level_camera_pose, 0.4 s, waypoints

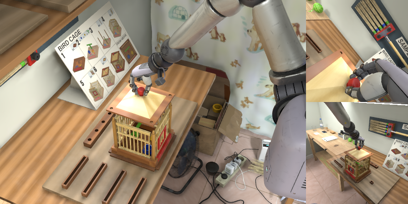R -36 751 885, 0 100 0, -92 0 40, 16, tips 13 25 105, 20 52 105, 5 55 106, -8 29 54. Base. Camera 1019, 0 67 74, 100 0 0
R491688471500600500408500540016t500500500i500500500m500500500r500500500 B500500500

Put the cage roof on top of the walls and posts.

R491691470501600500408500540002t502515495i499493498m500492497
